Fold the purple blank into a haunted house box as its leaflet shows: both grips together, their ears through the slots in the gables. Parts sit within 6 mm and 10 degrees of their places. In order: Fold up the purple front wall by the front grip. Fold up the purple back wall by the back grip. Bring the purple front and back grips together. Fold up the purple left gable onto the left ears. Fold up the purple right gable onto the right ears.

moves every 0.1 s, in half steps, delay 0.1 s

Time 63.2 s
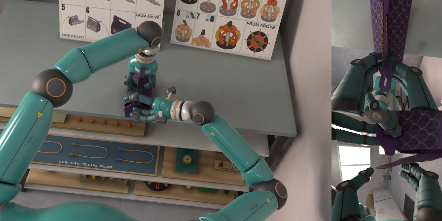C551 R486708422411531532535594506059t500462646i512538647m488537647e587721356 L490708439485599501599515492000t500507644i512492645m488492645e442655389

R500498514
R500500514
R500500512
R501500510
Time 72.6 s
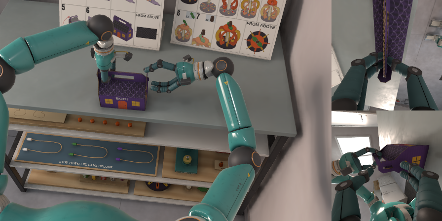C551 R501705449405531507531595498059t500462645i512537646m488538646e570713376 L464708451498599515492515401000t500506644i512492645m488492646e407651394

R524476482 Lt500501500i500501500m500501500
R529470474 Lt500501500i500499500m500499500
R528470468 Lt500503500i500497500m500497500
R529466462 Lt500503500i500496500m500496500
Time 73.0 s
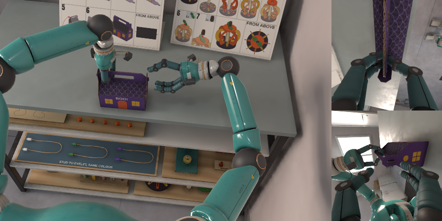C551 R507699443405531508531595498059t500462645i512537646m488538646e575712372 L464708451498599515492515401001t500509644i512490646m488491646e407651394

R529466462 L500500500t500509500i500491500m500491500
R518478476 L500490500t500516501i500485501m500485500
R505492492 L500476500t500515501
L500468500
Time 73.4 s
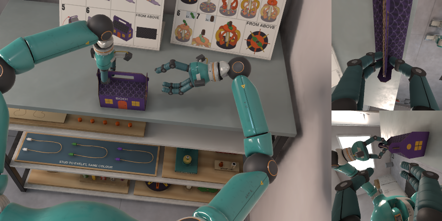C551 R511694438405531508531595498059t500462645i512537646m488538646e580710369 L463706450498599515492515401027t500522645i512478646m488478646e407650394

L499466497
L500460493m500498500
L499454490t500501500
L499450480
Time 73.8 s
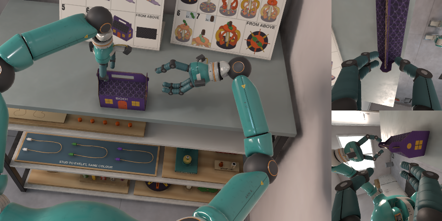C551 R511694438405531507531595498059t500462645i512537646m488538646e580710369 L463699450498599515492515401035t500527645i512474647m488475646e408647392

L497450467
L497452457
L496458455
L498474470e491478485
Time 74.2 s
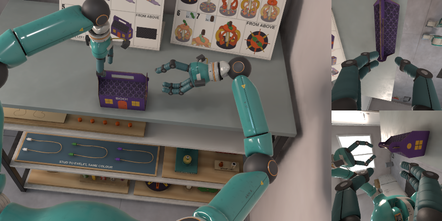C551 R510694438405531507531595498059t500462645i512537646m488538646e580710369 L463687441499599515492515402035t500527645i512474647m488474646e404642388

L499490487
hold
hold
hold
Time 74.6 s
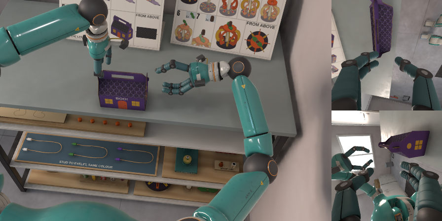C551 R510694438405531507531595498059t500462645i512537646m488538646e580710369 L463686439498599515492515401035t500527645i512474647m488474646e404640387

hold
hold
hold
hold
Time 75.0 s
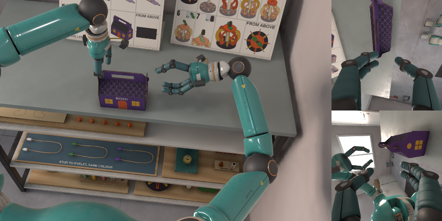C551 R510694438405531507531595498059t500462645i512537646m488538646e580710369 L463686439498599515492515401035t500527645i512474647m488474646e404640387

hold
hold
hold
hold
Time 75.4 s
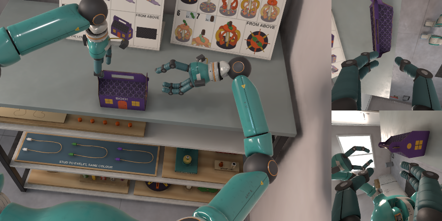C551 R510694438405531507531595498059t500462645i512537646m488538646e580710369 L463686439498599515492515401035t500527645i512474647m488474646e404640387

done
